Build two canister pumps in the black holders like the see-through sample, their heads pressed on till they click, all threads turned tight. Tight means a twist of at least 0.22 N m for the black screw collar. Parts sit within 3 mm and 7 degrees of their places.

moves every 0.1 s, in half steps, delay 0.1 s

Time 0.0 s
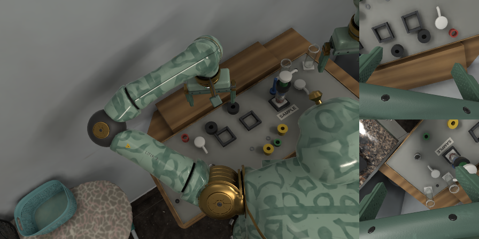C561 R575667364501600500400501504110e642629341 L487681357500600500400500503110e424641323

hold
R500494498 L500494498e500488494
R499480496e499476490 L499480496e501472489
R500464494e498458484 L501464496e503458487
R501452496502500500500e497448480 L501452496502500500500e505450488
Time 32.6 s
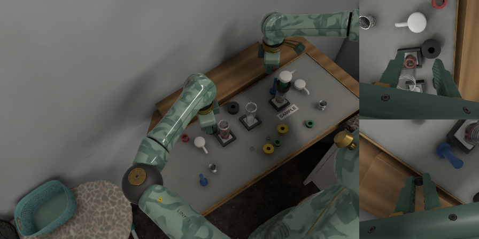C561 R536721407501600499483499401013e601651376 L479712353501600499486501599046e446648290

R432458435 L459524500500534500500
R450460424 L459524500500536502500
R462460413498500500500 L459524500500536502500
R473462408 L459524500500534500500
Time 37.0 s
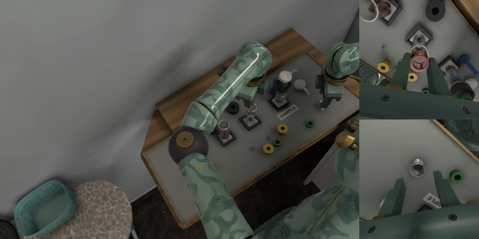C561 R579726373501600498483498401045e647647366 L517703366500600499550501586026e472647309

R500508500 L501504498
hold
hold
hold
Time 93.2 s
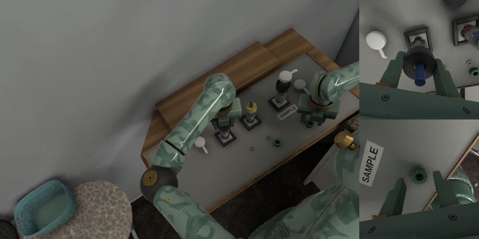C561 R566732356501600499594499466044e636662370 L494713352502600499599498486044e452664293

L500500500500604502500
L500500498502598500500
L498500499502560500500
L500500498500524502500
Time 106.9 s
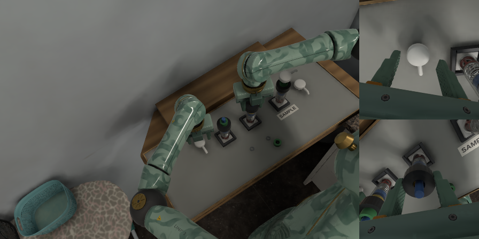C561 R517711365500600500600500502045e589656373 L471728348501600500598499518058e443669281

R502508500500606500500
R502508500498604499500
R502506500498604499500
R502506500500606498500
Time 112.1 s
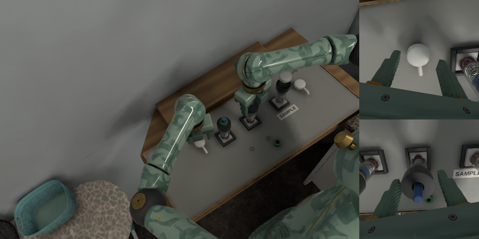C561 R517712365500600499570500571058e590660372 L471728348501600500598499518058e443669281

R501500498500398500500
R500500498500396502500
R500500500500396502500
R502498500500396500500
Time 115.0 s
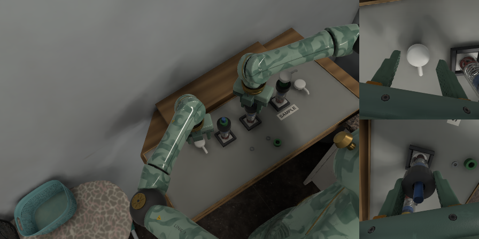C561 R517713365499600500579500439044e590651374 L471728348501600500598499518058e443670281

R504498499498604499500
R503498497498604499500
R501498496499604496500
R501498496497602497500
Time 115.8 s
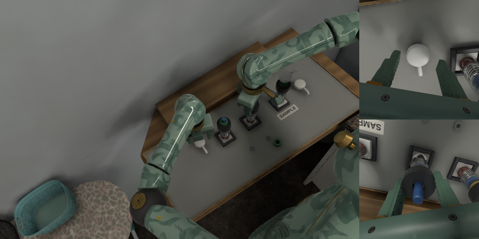C561 R517713365500600501438501422044e587639373 L471728348501600500598499517058e443670281

R501498496498604500500
R499498496498604500500
R499498496498602500500
R499498496498604500500
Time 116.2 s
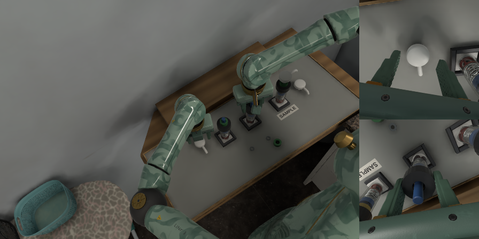C561 R517713365501600500401501490044e585632371 L471728348501600500598499518058e443670281

R499498496499604502500
R500498498499604502500
R498498499499580502500
R498498499499538502500
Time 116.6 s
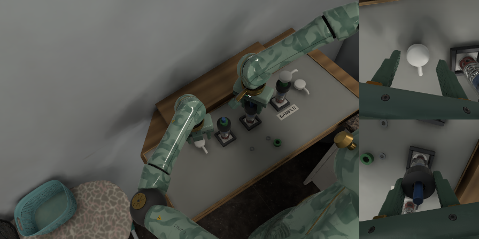C561 R518714365501600500422501562044e582626369 L471728348501600500598499518058e443670281

hold
hold
R498498499500498502514
hold
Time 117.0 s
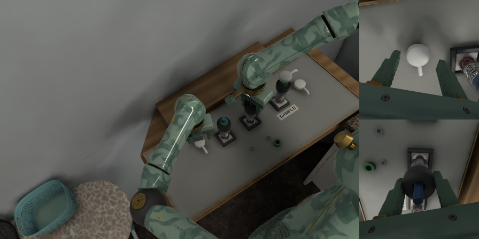C561 R517714365501600500428501569050e581624368 L471728348501600500598499518058e443670281

hold
R502498500
R502498500500492500500
R502500500500454500500
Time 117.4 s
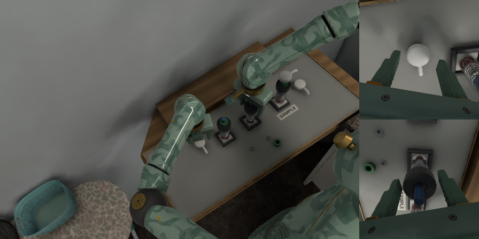C561 R517713365500600500427500568058e581624368 L471728348501600500598499518058e443670281

R502500500500414500500
R502500500500396500500
R500500500500394500500
R500500500500394502500
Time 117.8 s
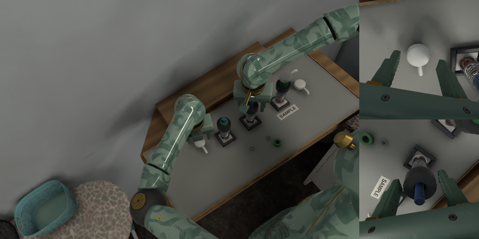C561 R517713365501600500401501511058e584629371 L471728348501600500598499518058e443670281

R502500500500392502500
R502498500500392500500
R500498500502394500500
R500500500502394500500
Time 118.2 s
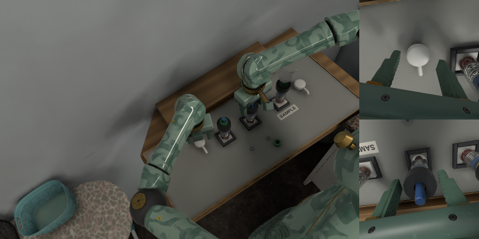C561 R517713365500600499424500435058e587637373 L471728348501600500598499518058e443670281

R501500498500394500500
R502500500500394500500
R502500500500394500500
R500500500500394500500
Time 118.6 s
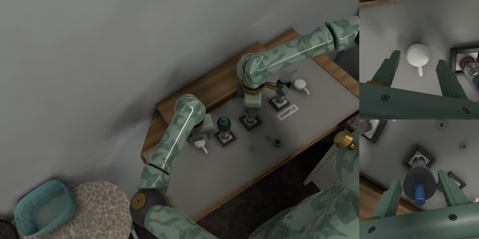C561 R517713365501600499495499400058e588644374 L471728348501600500598499518058e443670281

R500500500500394502500
R502500500500392502500
R501500498502392500500
R501500498502394500500
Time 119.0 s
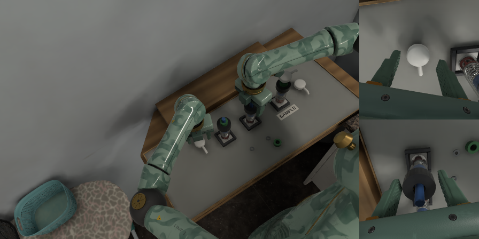C561 R517713365500600499570499428058e589650374 L471728348501600500598499518058e443670281

R500500500500394500500
R502500500500394500500
R502500500500394502500
R500498500500394502500
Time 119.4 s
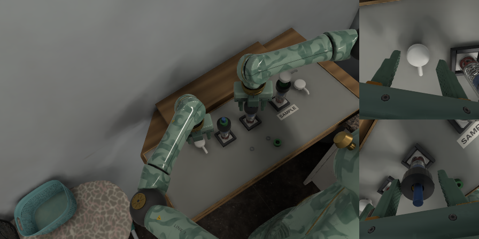C561 R517714365501600499600499501058e589656373 L471728348501600500598499518058e443670281

R500498498500394500500
R501500498500392500500
R502500500500394500500
R502500500500394500500
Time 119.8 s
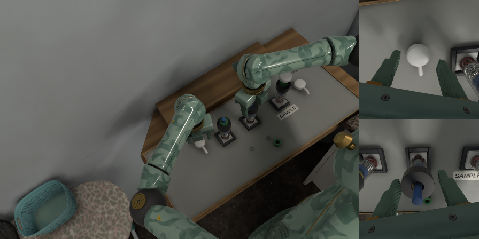C561 R517713365501600499560500580058e590663372 L471728348501600500598499518058e443670281

R500500500500394502500
R500500500500394502500
R501500498500392500500
R501500498500392500500
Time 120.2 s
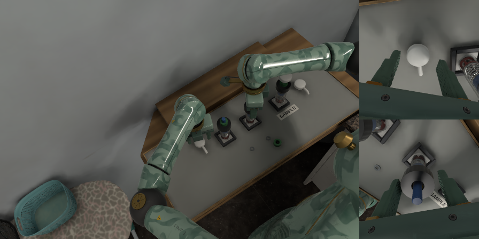C561 R517713365500600499493501600058e589667371 L471728348501600500598499518058e443670281

R500500500500402500500
R500500500500440500500
R500498500500478500500
hold
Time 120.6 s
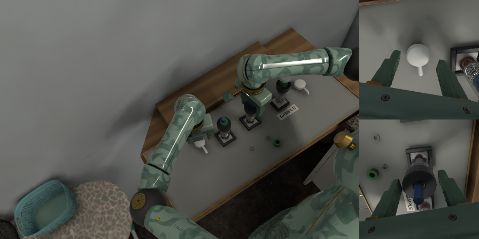C561 R517714365501600499439501579058e589671369 L471728348501600500598499518058e443670281

hold
R501500498500502500460
R501500498500502500460
R502500500500500500460
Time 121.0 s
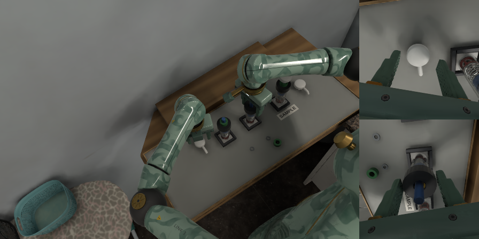C561 R517713365501600499439501579045e589671369 L471728348501600500598499518058e443670281

R500500500500500500490
R500500500500508500490
R500500500500544500490
R500500500502582500500
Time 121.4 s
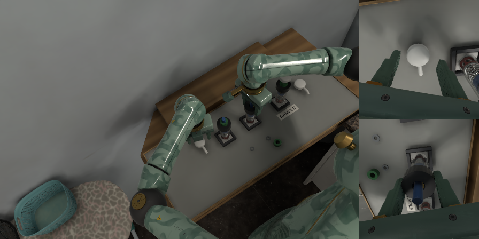C561 R517713365501600499445501583045e589671369 L471728348501600500598499518058e443670281

R500500500502600500500e503484505
R502498500502604500500
R502498500502604500500
R500498500502604500500
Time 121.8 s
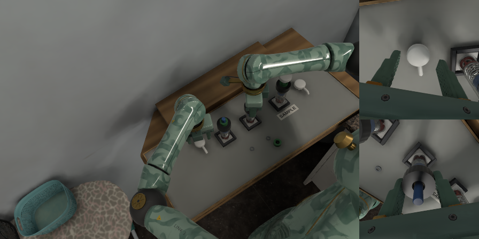C561 R517714365500600499526501596045e589666371 L471728348501600500598499518058e443669281

R500498500502604500500
R500498502502604500500
R500498502502604500500
R502498501501604498500
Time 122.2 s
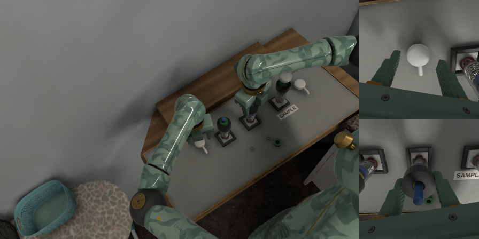C561 R517714365500600499582501557045e590661372 L471728348501600500598499518058e443669281

R502498500501604498500
R502500500501602498500
R502498500500602498500
R502498500500604498500
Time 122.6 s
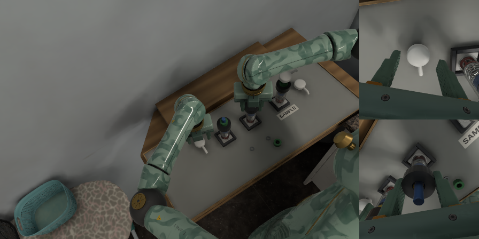C561 R517714365500600499598500482045e590655373 L471728348501600500598499518058e443669281

R502500500500604498500
R502498500500604498500
R502498500500604498500
R502498500500604498500
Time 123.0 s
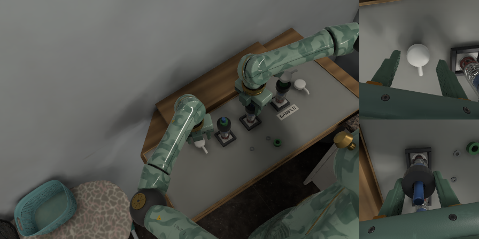C561 R517714365499600499556500417045e589650374 L471728348501600500598499518058e443669281

R501498498500604498500
R501498498500604498500
R501498498498602499500
R501498498498602499500
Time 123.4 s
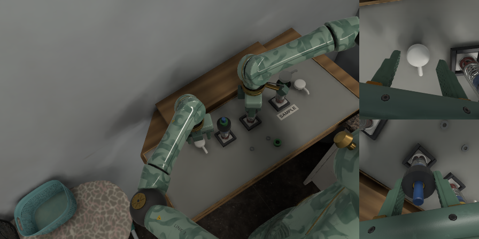C561 R517714365500600500480500402045e588644374 L471728348501600500598499518058e443669281

R501498496498604499500
R501498496498604499500
R501498496498604499500
R501498498498604500500
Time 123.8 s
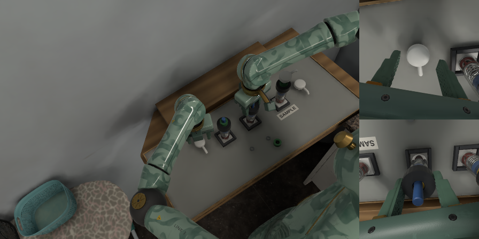C561 R517714365501600500412500453045e586636372 L471728348501600500598499518058e443669281

R500498498498606500500
R500498498500608500490
R500498500500608500490
R500498500500600500490
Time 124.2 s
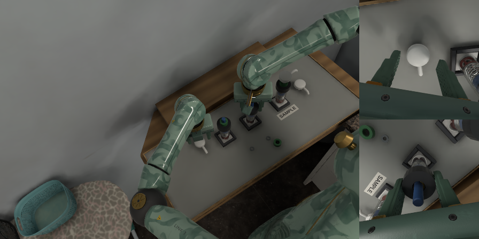C561 R517714365500600500404500529046e584630371 L471728348501600500598499518058e443669281

R500496500500564500500
hold
hold
R500498500500506500500
hold
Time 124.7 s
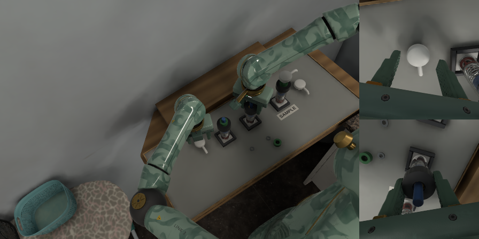C561 R517714365500600500415500552044e583628370 L471728348501600500598499518058e443669281

hold
R502498500500506500514
hold
R501498498
hold
